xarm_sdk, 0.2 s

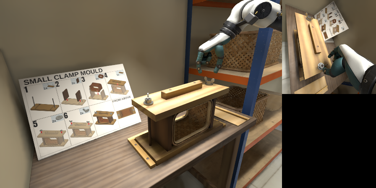R 443 -352 244, 0 -1 -100, 96 29 0, 26, tips 15 18 124, 15 75 125, 7 43 74, -10 40 65, -21 39 59. Base. Camera 388 281 379, 47 -81 -36, -87 -48 -6
arm.set_servo_cartesian([442.6, -351.7, 244.1, -179.9, 0.4, 107.0])
arm.set_gripper_position(233)
arm.move_thumb(15.3, 18.0, 124.1)
arm.move_index(15.2, 75.1, 125.5)
arm.move_middle(6.6, 43.5, 73.9)
arm.move_ring(-9.9, 40.3, 65.5)
arm.move_little(-21.2, 39.3, 58.8)
base.move(0.0, 0.0, 0.0)

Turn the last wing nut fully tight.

arm.set_servo_cartesian([467.6, -350.3, 256.9, -180.4, 0.3, 101.9])
arm.set_gripper_position(231)
arm.move_thumb(15.4, 17.2, 124.2)
arm.move_index(15.3, 75.7, 125.5)
arm.move_middle(6.6, 43.7, 74.6)
arm.move_ring(-9.9, 40.3, 65.0)
arm.move_little(-20.9, 39.3, 58.8)
base.move(-0.1, 0.2, 0.0)
